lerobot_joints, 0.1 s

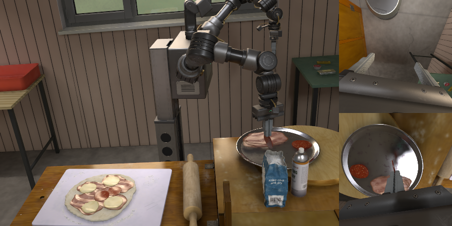R joints -22 126 7 98 -65 30 -5, 427 -582 235, 1 0 -100, -87 -49 -1, 2. L joints 139 36 -125 110 -75 35 157, 478 295 308, 0 0 -100, 0 100 0, 110. Torso joints 768. Base. Camera 378 -1934 978, -22 88 -43, 98 20 -9
{"right_j1.pos": -22.5, "right_j2.pos": 126.2, "right_j3.pos": 6.8, "right_j4.pos": 98.1, "right_j5.pos": -64.6, "right_j6.pos": 29.6, "right_j7.pos": -4.5, "right_grip.pos": 2, "left_j1.pos": 138.9, "left_j2.pos": 36.0, "left_j3.pos": -124.6, "left_j4.pos": 110.2, "left_j5.pos": -74.5, "left_j6.pos": 34.8, "left_j7.pos": 157.1, "left_grip.pos": 100, "t1.pos": 767.5, "forward.pos": 0.0, "left.pos": 0.0, "turn_left.pos": 0.0}

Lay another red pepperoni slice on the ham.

{"right_j1.pos": -5.0, "right_j2.pos": 119.6, "right_j3.pos": -7.4, "right_j4.pos": 103.9, "right_j5.pos": -69.8, "right_j6.pos": 25.5, "right_j7.pos": -4.7, "right_grip.pos": 0, "left_j1.pos": 139.0, "left_j2.pos": 36.0, "left_j3.pos": -124.5, "left_j4.pos": 110.3, "left_j5.pos": -74.5, "left_j6.pos": 34.8, "left_j7.pos": 157.1, "left_grip.pos": 100, "t1.pos": 767.4, "forward.pos": 0.1, "left.pos": 0.1, "turn_left.pos": 0.0}
